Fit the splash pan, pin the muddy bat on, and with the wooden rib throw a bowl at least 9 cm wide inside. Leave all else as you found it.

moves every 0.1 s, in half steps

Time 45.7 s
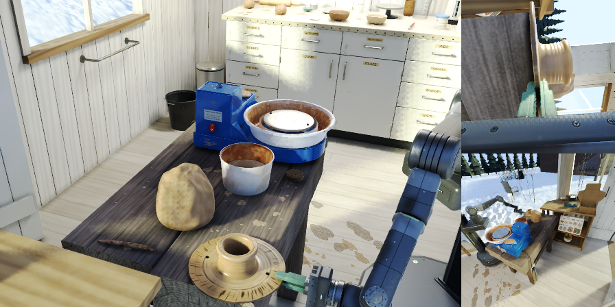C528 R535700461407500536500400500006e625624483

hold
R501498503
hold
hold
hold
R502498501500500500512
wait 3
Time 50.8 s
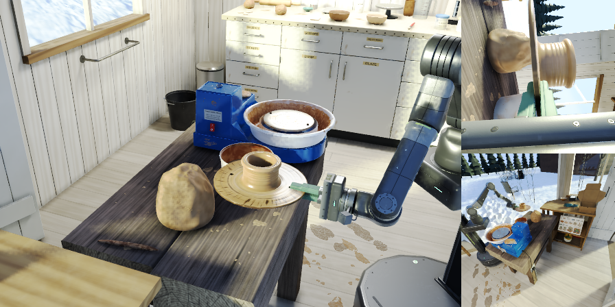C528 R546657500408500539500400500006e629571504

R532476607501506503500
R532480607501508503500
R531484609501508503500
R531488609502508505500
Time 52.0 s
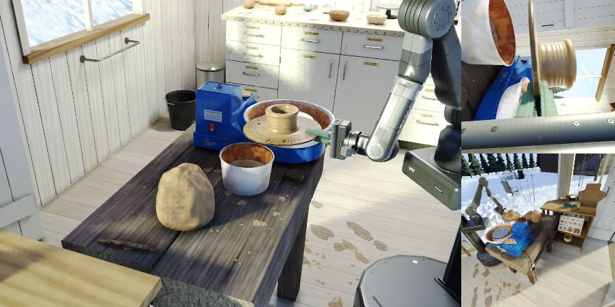C528 R565651570415506552495400503006e623554535

R529494608501508503500
R529496608499508502500
R527496607500510500500
R527496609500510500500
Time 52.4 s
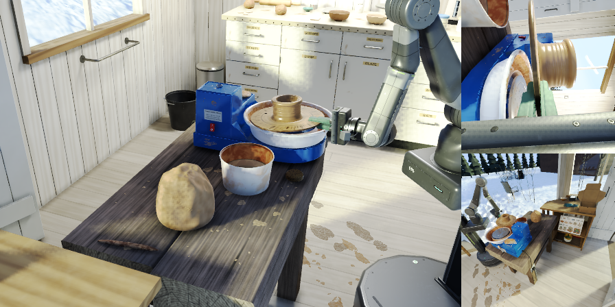C528 R570652593418510556492401506006e619552550

R525496608500508500500
R525496608500508500500
R524498605500510500500
R516500590498508499500
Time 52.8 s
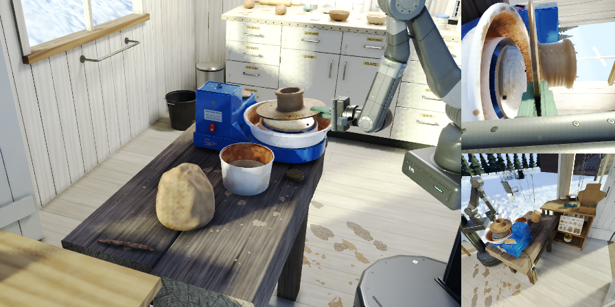C528 R575652617422515560488401510006e619550569

R506502571497506496500
R492504545496504495500
R484504526496502495500
R489500508498500499500
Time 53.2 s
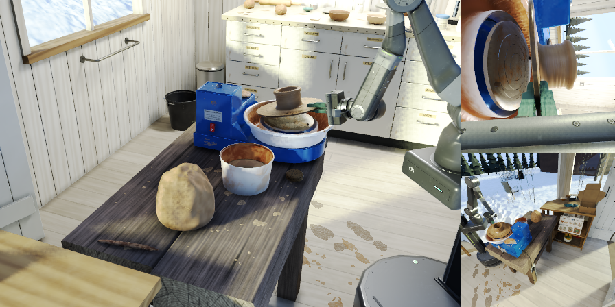C528 R574655628425526561481403517006e623547578

R496494500503500504500
hold
hold
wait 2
R504492497
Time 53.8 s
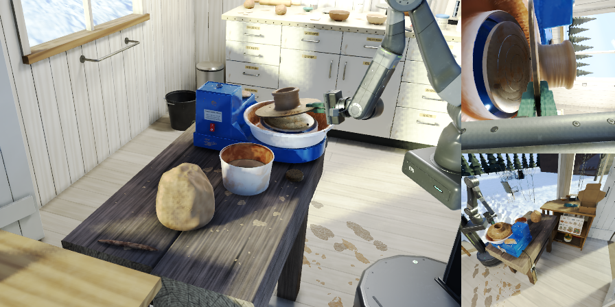C528 R573655628425526561480404517006e623547578

R505492496
hold
hold
hold
R501500498
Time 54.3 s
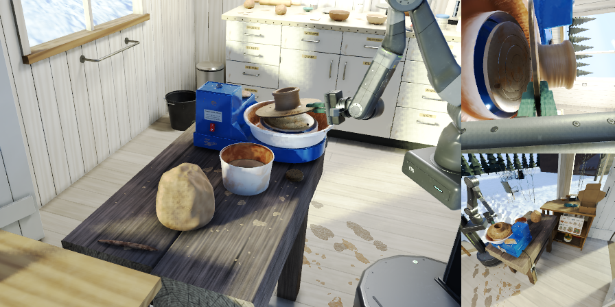C528 R574655628425526561480404517006e623547578

R501506498
R501510498
R502510496
R502508496
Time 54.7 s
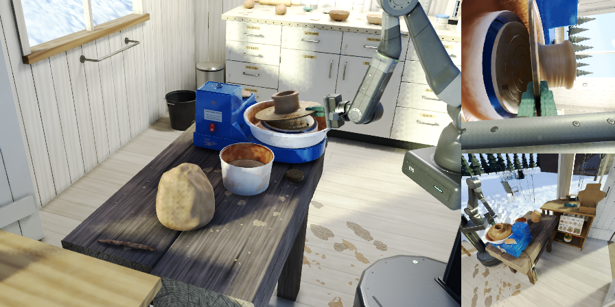C528 R573659628425526561480404517006e619550578

R504502497
R506498497
R506498497
R507498495
